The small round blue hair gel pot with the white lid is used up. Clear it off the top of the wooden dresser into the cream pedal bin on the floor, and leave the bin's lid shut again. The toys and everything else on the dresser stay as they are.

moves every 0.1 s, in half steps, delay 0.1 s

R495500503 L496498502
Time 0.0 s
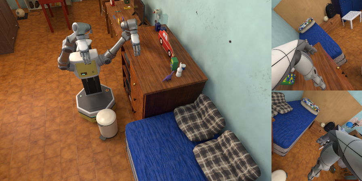C550 R401736534500600500529500404104t509490633i525612635m507613635r489613631e343750592 L493758586500600500471500596104t509510633i525388635m506387635r489387631e475769670

R495498503e504500498 L496496502
R496492502e504494498 L496490502
R496484502e504486498 L497480503e501484498
R497476503e504478498 L497472503e501476498
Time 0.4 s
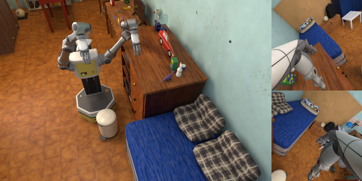C550 R401734534500600500529500404104t509490633i525612635m507613635r489613631e343748592 L493755586500600500471500596104t509510633i525388635m506387635r489387631e475767670

R496468505e504470498 L496466502e501468498
R495460503e514468502 L496458502e500462497
R496452502e527472502 L496452502e498456496
R496446502e521468500 L497446503e495450493
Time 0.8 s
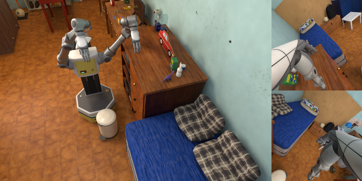C550 R401726535500600500529500404104t509490633i525612635m507613635r489613631e346742593 L493747586500600500471500596104t509510633i525388635m506387635r489387631e474759670

R496448502e507460498 L499446502e495450493
R496450502e501456498 L496448502e497452495
R496450502e500456500 L496450502e498454496
R496454502e502456501 L496454502e501456498
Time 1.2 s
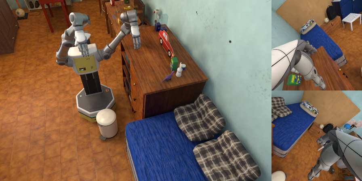C550 R401715534501600499529499404104t509490633i525612635m507613635r489613631e347732592 L493736586500600500471500596104t509510633i525388635m506387635r489387631e474748669

R499454502e502456501 L496456502e501458498
R499452502e500456500 L497452503e500454497
R496450502e500456500 L497450503e498454496
R496450502e502456501 L496450502e498454496
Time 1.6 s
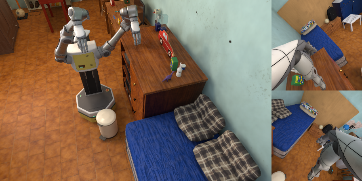C550 R401704534501600499529499404104t509490633i525612635m507613635r489613631e347722592 L493725586500600500471500596104t509510633i525388635m506387635r489387631e474738669

R496452502e502456501 L496452502e500456497
R496456502e502456504 L496456502e501458498
R497456500e500456503 L496456502e501458498
R497454503e500456503 L497452503e500456497
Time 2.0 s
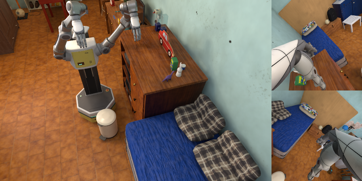C550 R401695534500600500529499404104t509490633i525612635m507613635r489613631e347712592 L493717586500600500471500596104t509510633i525388635m506387635r489387631e474728669

R496452502e500456503 L496450502e500456497
R496450502e500456500 L496450502e498454496
R496452502e500456500 L496452502e498454496
R496454502e502456501 L496454502e501456498
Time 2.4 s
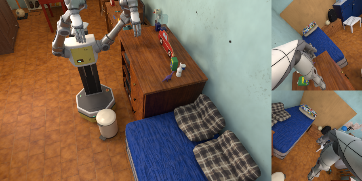C550 R401684534501600499529499404104t509490633i525612635m507613635r489613631e347702592 L493705586500600500471500596104t509510633i525388635m506387635r489387631e474718669

R496452502e502456501 L496452502e500456497
R497452503e500456503 L497452503e500456497
R496454502e500456503 L496452505e500456497
R495452503e502456501 L495452503e500456497
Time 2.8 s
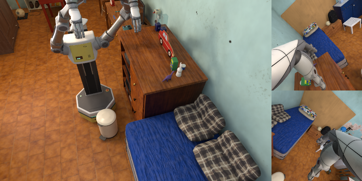C550 R401674534500600499529499404104t509490633i525612635m507613635r489613631e347692592 L494695586500600500471500596104t509510633i525388635m506387635r489387631e474708669

R495452503e502456501 L496450502e498454496
R496454502e502456501 L496452502e500456497
R496456502e503456503 L496456502e503458500
R496462502e499454502 L496462502e506462502
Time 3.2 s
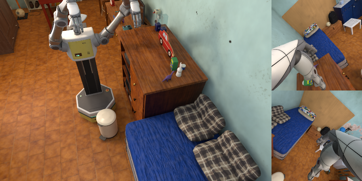C550 R401664534500600500529500404104t509490633i525612635m507613635r489613631e347682592 L493686586500600500471500596104t509510633i525388635m506387635r489387631e474698670

R497468503e476448497 L497468503e509468502
R495476503e479462497 L497474503e506476500
R492486503e496484499 L493482502e500486497
Re506500500
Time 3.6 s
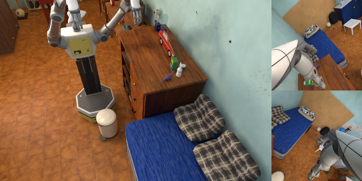C550 R401660534500600500529500404104t509490633i525612635m507613635r489613631e343674592 L493681586500600500471500596104t509510633i525388635m506387635r489387631e475693670

hold
hold
hold
hold
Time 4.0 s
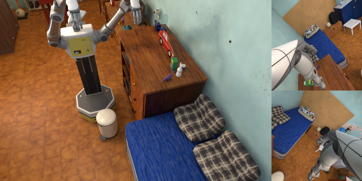C550 R402660534500600500529500404104t509490633i525612635m507613635r489613631e343674592 L494681586500600500471500596104t509510633i525388635m506387635r489387631e475693670

R493498505t500501500i500499500m500498500r500498500 L513504509497500500500t500498500i500502500m500502500r500502500
Rt501505501i500495501m500495500r500495500 L535514515494500500500t501495501i500505501m500505500r500505500
Rt501508500i500492500m500492500r500492500 L559528520489500501500t501492500i500508500m500508500r500508500
Rt502510500i500491500m500490500r500490500 L577536522487500502500t501491500i500509500m500510500r500510500
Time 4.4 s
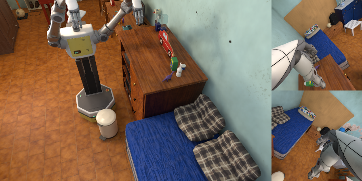C550 R401660534500600500529500404096t510495634i525606636m506607635r489608631e345675593 L501685588500600496471504596095t510504634i525394636m506393635r489392631e480698673

Rt502510500i500491500m500490500r500490500 L585542524487498502500t501493500m500501500r500505500
Rt502510500i500490500m500489500r500490500 L585544524486496501500t500488501i500506501m500504500r500505500
Rt502510500i500489500m500489500r500490500 L584546523486496501500t500499500i500501500m500502500r500501500
Rt501505500i500496500m500495500r500495500 L585546521486496501500t500499500i500502500m500505500r500503500
